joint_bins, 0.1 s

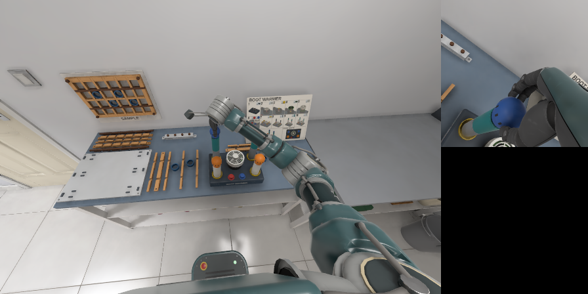R joints 53 23 -52 97 26 -88 51, 613 -27 302, 1 0 -100, 100 0 1, 42, tips 15 19 124, 24 75 125, 6 75 125, -10 43 56, -22 42 51. Torso joints 852. Base. Camera 127 -10 787, 62 -6 -78, -9 -100 0

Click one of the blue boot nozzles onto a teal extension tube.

127 128 128 127 128 129 128 72 128 128 128 128 128 128 128 128 128 128 128 128 128 128 128 128 128 128 128
